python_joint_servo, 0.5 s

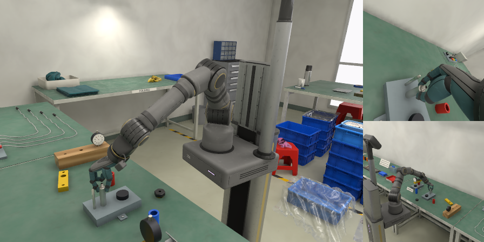R joints -41 42 -29 86 -21 42 80, 583 92 884, 0 0 -100, 71 -71 0, 4, tips 7 27 104, 16 50 105, 5 38 58. Torso joints 511. Base. Camera 744 762 1324, -52 -79 -32, -84 54 3
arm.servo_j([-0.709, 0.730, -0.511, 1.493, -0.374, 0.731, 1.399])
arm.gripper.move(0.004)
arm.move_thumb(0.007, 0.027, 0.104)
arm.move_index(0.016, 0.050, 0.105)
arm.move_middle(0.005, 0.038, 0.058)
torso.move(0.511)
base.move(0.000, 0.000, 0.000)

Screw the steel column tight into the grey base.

arm.servo_j([-0.709, 0.730, -0.512, 1.493, -0.373, 0.734, 1.399])
arm.gripper.move(0.012)
arm.move_thumb(0.012, 0.022, 0.105)
arm.move_index(0.015, 0.055, 0.106)
arm.move_middle(0.005, 0.038, 0.057)
